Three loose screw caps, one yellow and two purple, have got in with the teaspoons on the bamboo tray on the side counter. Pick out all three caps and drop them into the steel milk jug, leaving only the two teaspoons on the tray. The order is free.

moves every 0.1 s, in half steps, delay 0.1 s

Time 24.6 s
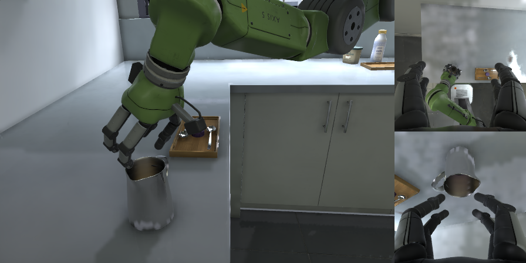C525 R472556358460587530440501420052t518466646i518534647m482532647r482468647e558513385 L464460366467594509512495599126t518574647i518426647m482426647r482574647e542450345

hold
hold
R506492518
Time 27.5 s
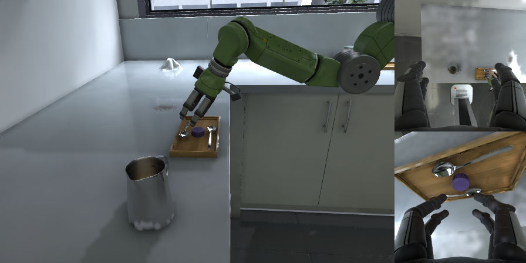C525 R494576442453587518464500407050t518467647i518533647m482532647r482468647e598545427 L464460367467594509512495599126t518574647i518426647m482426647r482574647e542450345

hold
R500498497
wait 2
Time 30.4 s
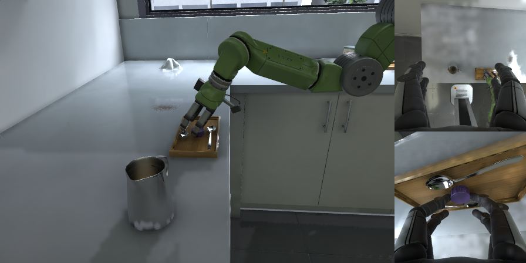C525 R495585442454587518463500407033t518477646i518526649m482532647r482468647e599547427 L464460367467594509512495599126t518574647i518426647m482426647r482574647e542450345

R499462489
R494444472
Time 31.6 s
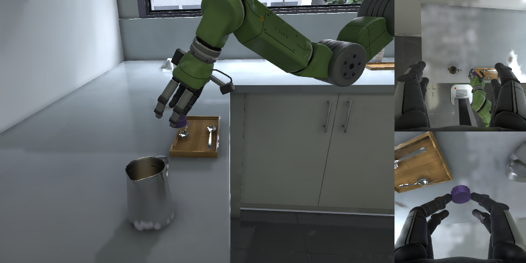C525 R482557396454587519463500407033t518478645i518527649m482532647r482468647e576533410 L464460367467594509512495599126t518574647i518426647m482426647r482574647e542450345

R475484396
R474486398
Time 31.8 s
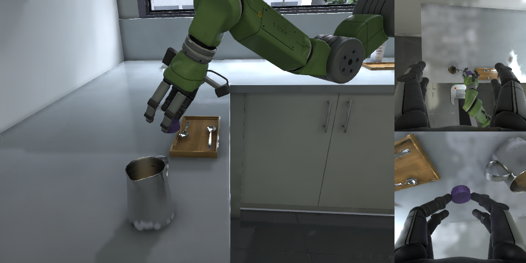C525 R479556385454587519463501407033t518478645i518527649m482532647r482468647e571530404 L464460367467594509512495599126t518574647i518426647m482426647r482574647e542450345

R475490399
R478496409
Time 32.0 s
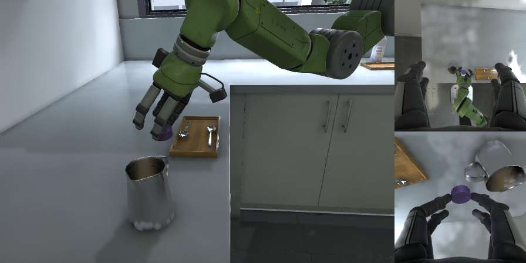C525 R476554373454587519463501407033t518478645i518527649m482532647r482468647e567525397 L464460366467594509512495599126t518574647i518426647m482426647r482574647e542450345

R483502425
R487508449
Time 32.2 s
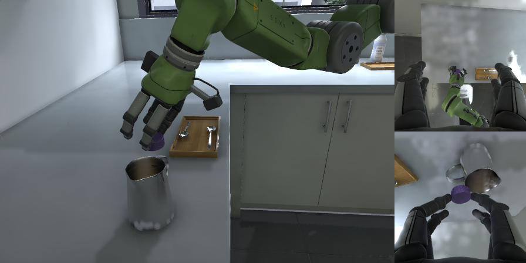C525 R473554364454587519463501407033t518478645i518527649m482532647r482468647e563521392 L464460366467594509512495599126t518574647i518426647m482426647r482574647e542450345

R492510468
R498508486
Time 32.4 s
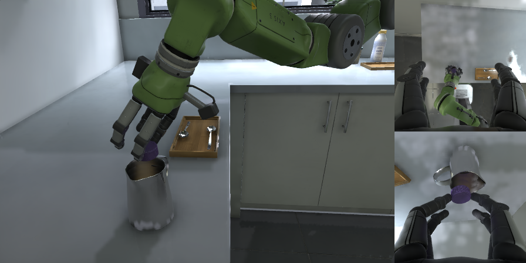C525 R472555358454587519463501407033t518478645i518527649m482532647r482468647e562519390 L464460366467594509512495599126t518574647i518426647m482426647r482574647e542450345

R501506496
hold
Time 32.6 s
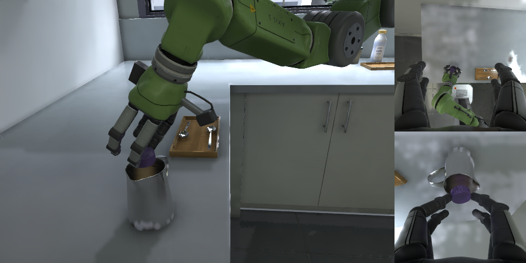C525 R472556357454587519463500407033t518478645i518527649m482532647r482468647e562519389 L464460366467594509512495599126t518574647i518426647m482426647r482574647e542450345

hold
hold
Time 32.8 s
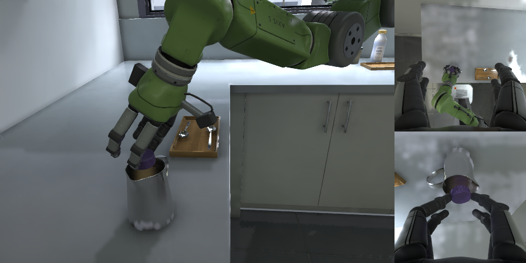C525 R471557357454587518463500407033t518478645i518527649m482532647r482468647e562519389 L464460366467594509512495599126t518574647i518426647m482426647r482574647e542450345

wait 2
R503498505
hold
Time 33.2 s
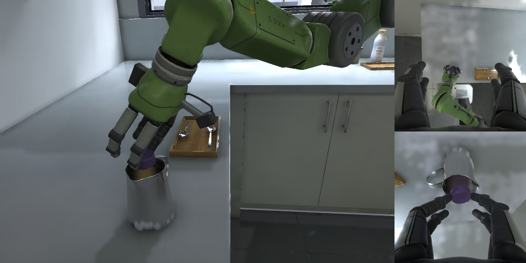C525 R471557357454587518464500407033t518478645i518527649m482532647r482468647e562520390 L464460366467594509512495599126t518574647i518426647m482426647r482574647e542450345

hold
hold
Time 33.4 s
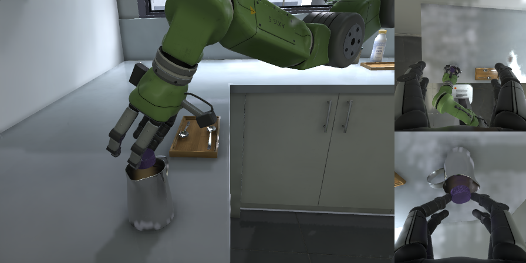C525 R472557357453587518463500407033t518478645i518527649m482532647r482468647e562520390 L464460366467594509512495599126t518574647i518426647m482426647r482574647e542450345

Rt500487500i500506500
Rt500481499i500509500
Rt500481499i500512500
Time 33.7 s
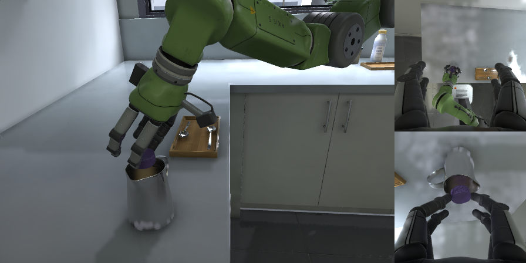C525 R472557357454587518463500407040t518472645i518528649m482532647r482468647e562520390 L464460366467594509512495599126t518574647i518426647m482426647r482574647e542450345

Rt500493500i500505499
Rt500504501i500499498
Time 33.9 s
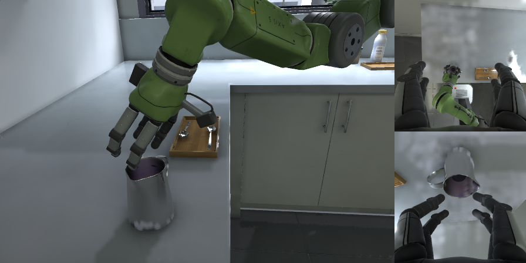C525 R472557357454587518463500407060t518459645i518536649m482532647r482468647e562520390 L464460366467594509512495599126t518574647i518426647m482426647r482574647e542450345

Rt500508502
hold
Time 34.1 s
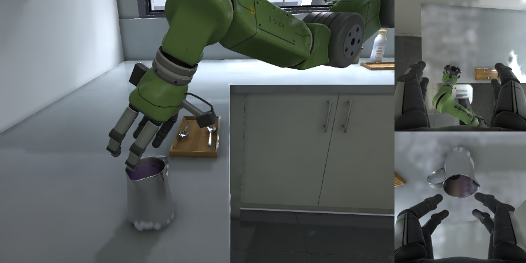C525 R472557357454587518463500407055t518463646i518534648m482532647r482468647e562520390 L464460366467594509512495599126t518574647i518426647m482426647r482574647e542450345

Ri500499499
hold
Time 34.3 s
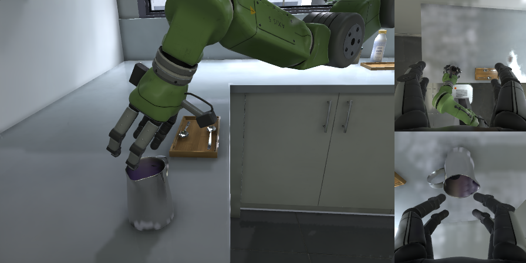C525 R472557357454587518463500407050t518467647i518533647m482532647r482468647e562520390 L464460366467594509512495599126t518574647i518426647m482426647r482574647e542450345

hold
R503484502t500495500i500506500m500506500r500494500
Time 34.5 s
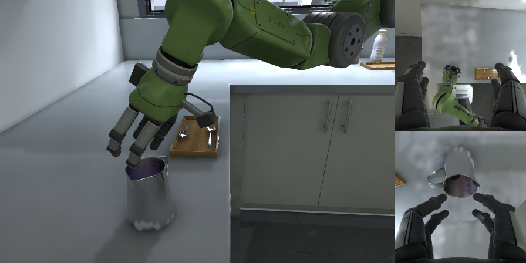C525 R472557357454587518463500407049t518467647i518532647m482532647r482468647e562520390 L464460366467594509512495599126t518574647i518426647m482426647r482574647e542450345

R506468505t500492500i500509500m500509500r500491500
R515448507
